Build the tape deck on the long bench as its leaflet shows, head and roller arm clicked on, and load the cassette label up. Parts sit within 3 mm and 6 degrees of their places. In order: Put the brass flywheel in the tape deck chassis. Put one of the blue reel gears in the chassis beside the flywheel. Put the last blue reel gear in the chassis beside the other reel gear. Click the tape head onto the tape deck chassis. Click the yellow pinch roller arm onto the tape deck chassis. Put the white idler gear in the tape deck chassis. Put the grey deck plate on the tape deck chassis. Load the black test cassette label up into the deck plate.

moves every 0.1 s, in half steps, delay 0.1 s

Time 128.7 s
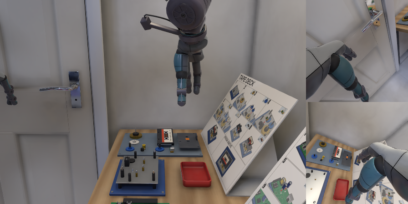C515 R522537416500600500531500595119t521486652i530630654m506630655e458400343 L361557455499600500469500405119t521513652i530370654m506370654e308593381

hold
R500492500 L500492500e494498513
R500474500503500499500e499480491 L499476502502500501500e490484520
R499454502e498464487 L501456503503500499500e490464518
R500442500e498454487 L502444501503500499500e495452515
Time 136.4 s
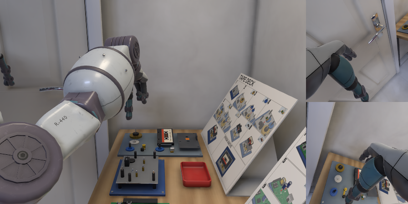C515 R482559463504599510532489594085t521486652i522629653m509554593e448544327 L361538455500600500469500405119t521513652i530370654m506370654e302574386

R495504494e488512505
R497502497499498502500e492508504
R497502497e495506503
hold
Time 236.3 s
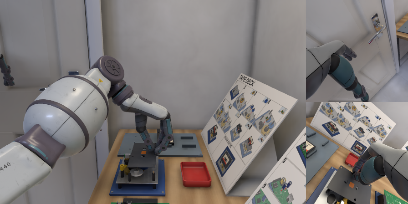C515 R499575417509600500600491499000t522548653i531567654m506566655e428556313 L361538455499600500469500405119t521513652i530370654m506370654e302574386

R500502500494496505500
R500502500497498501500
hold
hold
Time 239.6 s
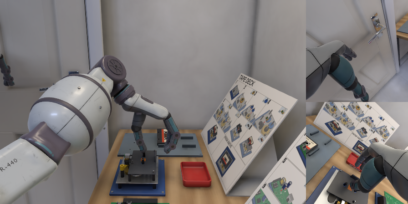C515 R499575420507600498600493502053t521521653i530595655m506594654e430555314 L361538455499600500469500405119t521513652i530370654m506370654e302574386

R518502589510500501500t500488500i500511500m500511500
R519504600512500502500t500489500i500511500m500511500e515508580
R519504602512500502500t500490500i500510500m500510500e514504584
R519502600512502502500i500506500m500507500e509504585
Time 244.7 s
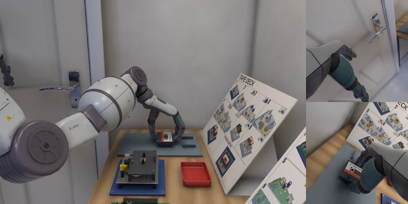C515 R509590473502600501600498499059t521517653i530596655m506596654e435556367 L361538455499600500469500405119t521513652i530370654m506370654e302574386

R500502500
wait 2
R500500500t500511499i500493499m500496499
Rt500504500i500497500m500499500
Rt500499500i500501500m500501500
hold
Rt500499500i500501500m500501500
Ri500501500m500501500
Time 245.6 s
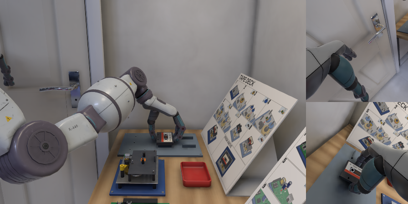C515 R509590473503600502600497499063t521515654i530598655m506598654e435557366 L361538455499600500469500405119t521513652i530370654m506370654e302574386

R500498500t500497500i500503500m500503500
Rt500494500i500507500m500507500
Rt500492500i500510500m500510500
Rt500491500i500511500m500511500
R500498500t500490500i500511500m500511500
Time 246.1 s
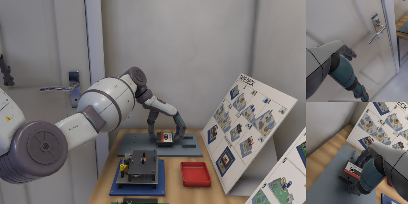C515 R509590473503600502600497499075t521509654i530604655m506605655e435557366 L361538455499600500469500405119t521513652i530370654m506370654e302574386

R500492500t500490500i500511500m500511500
R500472500t500489500i500511500m500511500
R500454500500498500500t500489499i500510500m500511500e516488501
R500464500500488500500t500490498i500509499m500511500
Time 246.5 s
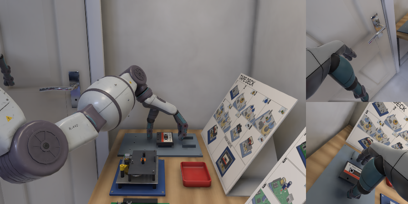C515 R509588473503600502600497499103t521496654i530619655m505619655e435556366 L361538455499600500469500405119t521513652i530370654m506370654e302574386

R500488500500476500500i500506499
R501500498499468502500i500504499
R502498501499464502500
R500498500500464500500
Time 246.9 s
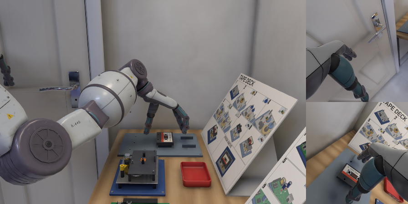C515 R509583472503600501599497514119t521487652i530629654m505629655e439554362 L361538455499600500469500405119t521513652i530370654m506370654e302574386

R501498498502464501500
R501498498502464501500
R501498498502466501500
R498500499501466503500
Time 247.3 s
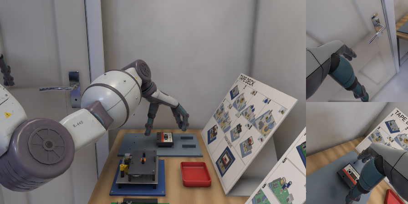C515 R509583472503600501590497543119t521486652i530630653m505630655e444551352 L361538455500600500469500405119t521513652i530370654m506370654e302574386

R498500499501464503500e528476465
R500500500502464501500
R501500498502466501500
R501500498501466503500
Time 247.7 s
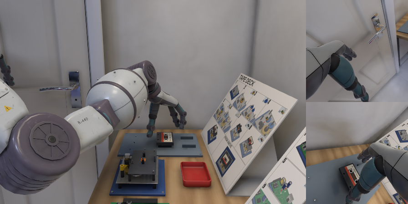C515 R509583472502600502576497565119t521486652i530630653m505630655e450546345 L361538455500600500469500405119t521513652i530370654m506370654e302574386

R500498500501464503500
R500498500502464501500
R501502498502466501500
R501502498501466503500
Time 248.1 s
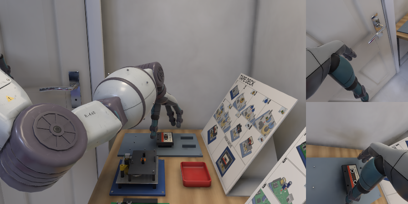C515 R508583472502600502559497581119t521486652i530630653m505630655e454541342 L361538455500600500469500405119t521513652i530370654m506370654e302574386

R500500500499464502500
R500500500499464502500
R500500500501466503500
R503500499501466503500
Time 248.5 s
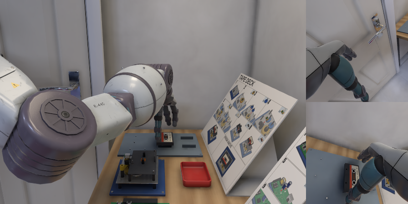C515 R508583472501600502535498594119t521486652i530630653m505630655e459535340 L361538455499600500469500405119t521513652i530370654m506370654e302574386

R502500501502466501500
R500500500500470500500
R500500500499476502500
R500500500499482502500
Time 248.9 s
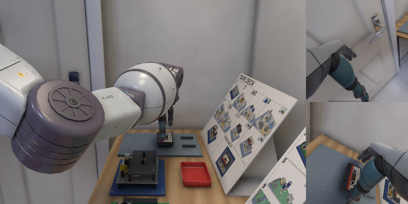C515 R508583472501600502509498600119t521486652i530630653m505630655e462531341 L361538455499600500469500405119t521513652i530370654m506370654e302574386

R498502499499488502500
hold
hold
R501500498500500500500
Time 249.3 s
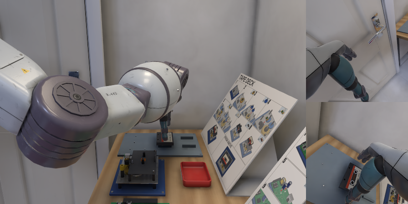C515 R508583472499600502502498600119t521486652i530630653m505630655e463531342 L361538455499600500469500405119t521513652i530370654m506370654e302574386

hold
R500502500t500505502i500497501
R499514502t500506502i500493501m500496500
R499530504
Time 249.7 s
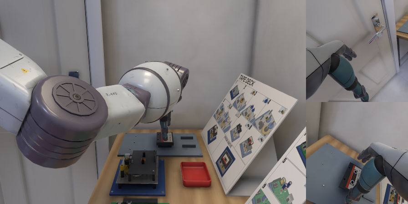C515 R508583472499600502502498600119t521488652i530628654m505630655e463531342 L361538455499600500469500405119t521513652i530370654m506370654e302574386

R499536502m500495500
R500528500501498498500t500501500m501500500
R500516500t500507501i500495501m500498500
Rt500499500i499500500
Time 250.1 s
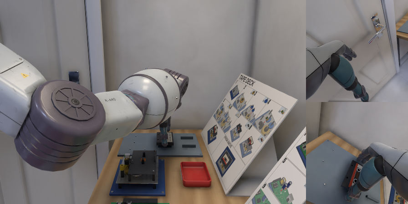C515 R508589472500600502501498600111t521493654i530623654m506625655e461533343 L361538455499600500469500405119t521513652i530370654m506370654e302574386

Rt500502501i500498501m500498500
Rt500497499i500503500
Rt500497499i500501500
Rt500500499i500497499m500496500
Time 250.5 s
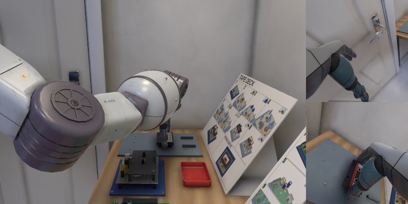C515 R508590472500600502501498600108t521495654i530622655m506624655e461533343 L361538455499600500469500405119t521513652i530370654m506370654e302574386

Rt500503500i500497500m500495500
Rt500505500i500497500m500495500
Rt500504500i500496500m500495500
Rt500504500m500495500
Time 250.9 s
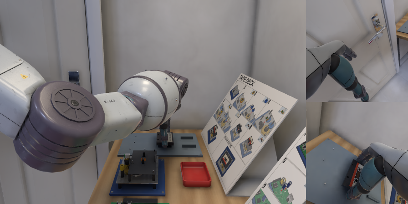C515 R508590472500600502501498600101t521497654i530619655m506618655e461533343 L361538455499600500469500405119t521513652i530370654m506370654e302574386

Rt500504500i500497500m500495500
Rt500501500i500501500m499500500
Rt500504501i500498500m500499500
Rt500508501i500495501m500498500
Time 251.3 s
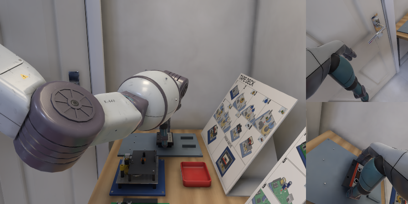C515 R508590472500600502501498600098t522498653i530616655m506616655e461533343 L361538455499600500469500405119t521513652i530370654m506370654e302574386

Rt500510501i500494501
Rm500497500
Rm500496500
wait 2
R499486497
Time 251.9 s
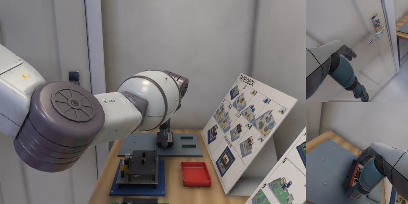C515 R508590472500600502501498600096t522499654i530616655m506616655e461533343 L361538455499600500469500405119t521513652i530370654m506370654e302574386

R497468495
R495452482
R490446465
R479452439
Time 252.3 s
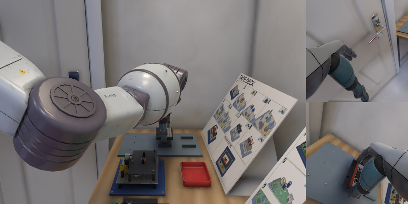C515 R506581468501600502501498600096t522499654i530616655m506616655e463529337 L361538455500600500469500405119t521513652i530370654m506370654e302574386

R470466415e499478403
R464482401e471508403
R465492397501498503500e459518403
R465498397e459506402
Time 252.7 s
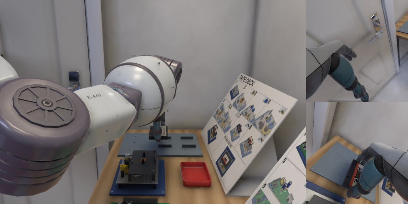C515 R500576451501600503501497600096t522499654i530616655m506616655e461528322 L361538455500600500469500405119t521513652i530370654m506370654e302574386

R465500397e461496404
R468496402e458496412
R469498411
R473500425497498501500
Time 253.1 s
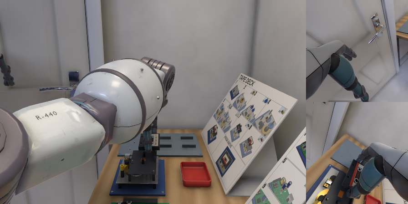C515 R493576430500600504500496600096t522499653i530616655m506616655e452529301 L361538455500600500469500405119t521513652i530370654m506370654e302574386

R480500442
R486504458
R490508472
R497508484
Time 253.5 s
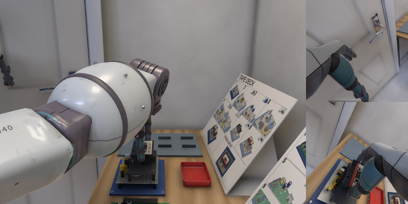C515 R489576418500600503499497600096t522499653i530616655m506616655e444529289 L361538455500600500469500405119t521513652i530370654m506370654e302574386

R499506496
R500504500
hold
hold
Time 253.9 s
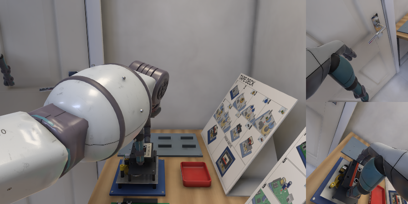C515 R489577417500600503499497600096t522499653i530616655m506616655e443529288 L361538455499600500469500405119t521513652i530370654m506370654e302574386

hold
R498502499
Rt499508501i500494500m501496500
R501502498501502503500
R501504498
R500510500
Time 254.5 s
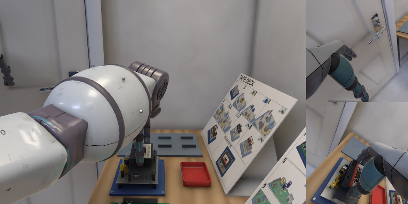C515 R488577417499600503500497600096t521499653i530615655m506616655e443529288 L361538455499600500469500405119t521513652i530370654m506370654e302574386

R500516500
R500520500
R498518499
R498510499
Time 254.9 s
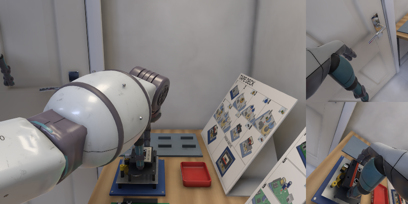C515 R488581417499600503500497600096t521499653i530615655m506616655e441531288 L361538455499600500469500405119t521513652i530370654m506370654e302574386

hold
hold
R502500501t501508501i500496501m500498500
Rt500503500i500498500m500499500
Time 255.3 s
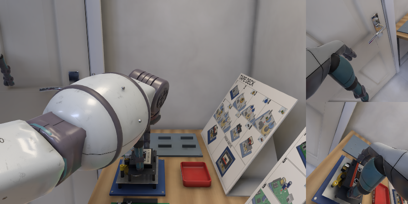C515 R488582417499600503500497600096t520499653i530615655m506616655e442531288 L361538455499600500469500405119t521513652i530370654m506370654e302574386

Rt499500500i500500499m500501500
Rt499499500i500501500
Rt500499500m500501500
Rt500499500i500501500m500501500
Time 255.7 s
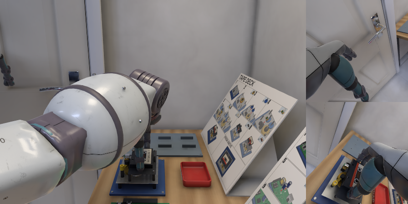C515 R488582417499600503500497600099t520497653i530616654m506617655e442531288 L361538455499600500469500405119t521513652i530370654m506370654e302574386

Rt500498500i500502500m500503500
Rt500494500i500507500m500507500
Rt501491499i500507501m500510500
R500498500t501492499i500510499m500510500
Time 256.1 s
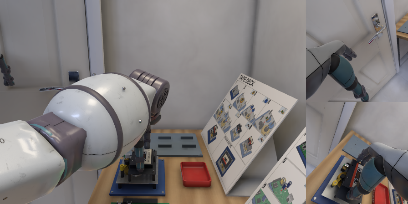C515 R488582417499600504500496600110t520492653i530622655m506622655e441531288 L361538455499600500469500405119t521513652i530370654m506370654e302574386

R500496500t501496499
R500492500
R498486499
R500478500
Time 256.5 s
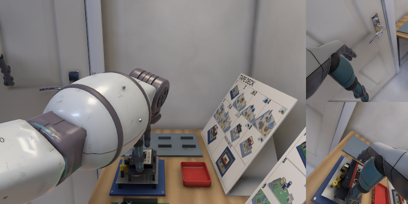C515 R488580417499600504500496600119t521486652i530630654m506630655e442530288 L361538455499600500469500405119t521513652i530370654m506370654e302574386

R500468500
R496458499
R485446489
R473440479
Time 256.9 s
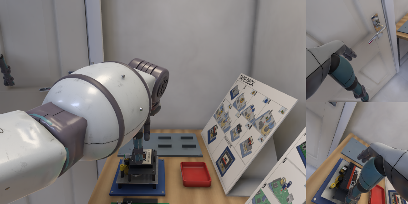C515 R488574416499600504500496600119t521486652i530630654m506630655e443529287 L361538455499600500469500405119t521513652i530370654m506370654e302574386

R458448466
R450458459
R453468462
R461474469
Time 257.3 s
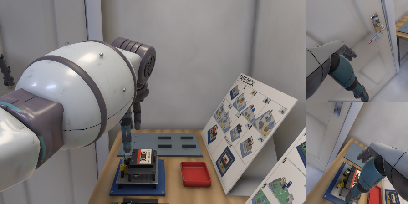C515 R480563410499600504500496600119t521486652i530630654m506630655e438527280 L361538455500600500469500405119t521513652i530370654m506370654e302574386

R473484479
R483490486
hold
R499500497
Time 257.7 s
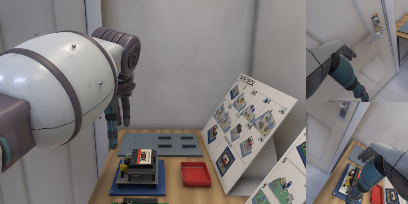C515 R473559405499600504500496600119t521486652i530630654m506630655e433527275 L361538455500600500469500405119t521513652i530370654m506370654e302574386

hold
hold
hold
hold
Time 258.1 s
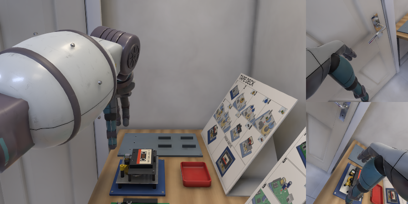C515 R473559404499600504500496600119t521486652i530630654m506630655e433526275 L361538455499600500469500405119t521513652i530370654m506370654e302574386

hold
hold
hold
hold
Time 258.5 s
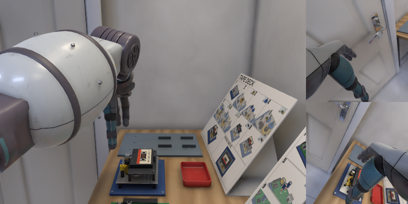C515 R473559404499600504500496600119t521486652i530630654m506630655e433526275 L361538455499600500469500405119t521513652i530370654m506370654e302574386

done
